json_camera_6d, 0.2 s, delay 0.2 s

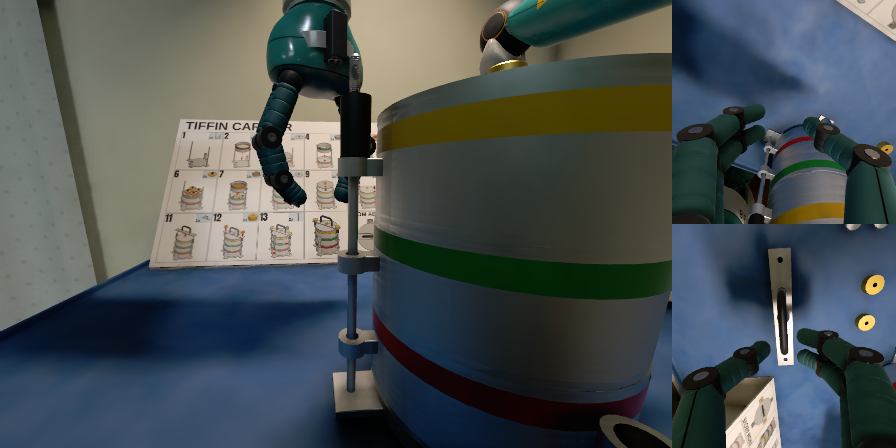R 247 -43 390, 0 98 18, 8 18 -98, 25, tips 0 -22 145, 12 20 146, -12 20 147. L -17 -36 243, 0 98 18, 88 -8 47, 36, tips 0 27 146, 12 -26 147, -12 -26 147. Base. Head 16 11. Camera 152, 0 -98 -18
{"right": {"position": [0.247, -0.043, 0.390], "rotation": [0.997, -0.013, 0.079, 0.080, 0.180, -0.980], "gripper": 0.025, "thumb": [0.000, -0.022, 0.145], "index": [0.012, 0.020, 0.146], "middle": [-0.012, 0.020, 0.147]}, "left": {"position": [-0.017, -0.036, 0.243], "rotation": [-0.475, -0.163, 0.865, 0.880, -0.083, 0.467], "gripper": 0.036, "thumb": [0.000, 0.027, 0.146], "index": [0.012, -0.026, 0.147], "middle": [-0.012, -0.026, 0.147]}, "base": [0.000, 0.000, 0.000], "head": [0.287, 0.184]}

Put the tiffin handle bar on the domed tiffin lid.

{"right": {"position": [0.246, -0.016, 0.397], "rotation": [0.997, -0.014, 0.079, 0.080, 0.183, -0.980], "gripper": 0.025, "thumb": [0.000, -0.021, 0.145], "index": [0.012, 0.020, 0.146], "middle": [-0.012, 0.020, 0.147]}, "left": {"position": [-0.017, -0.036, 0.243], "rotation": [-0.475, -0.162, 0.865, 0.880, -0.083, 0.468], "gripper": 0.036, "thumb": [0.000, 0.027, 0.146], "index": [0.012, -0.026, 0.147], "middle": [-0.012, -0.026, 0.147]}, "base": [0.000, 0.000, 0.000], "head": [0.286, 0.183]}
